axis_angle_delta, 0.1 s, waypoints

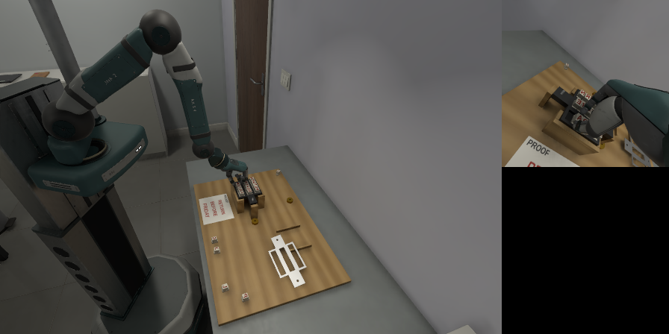R 456 247 118, 2 5 -100, 89 45 4, 9, tips 15 29 125, 15 63 126, 7 43 74. Base. Camera 667 -475 773, -17 77 -61, 98 22 1

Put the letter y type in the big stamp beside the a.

position: 2.2 3.6 2.1; rotation: -0.42 -0.19 0.89 7.7; gripper: 1.3; thumb: 0.0 -0.3 0.0; index: 0.0 0.4 0.0; middle: 0.0 0.0 0.0
base: 0.0 0.0 0.1
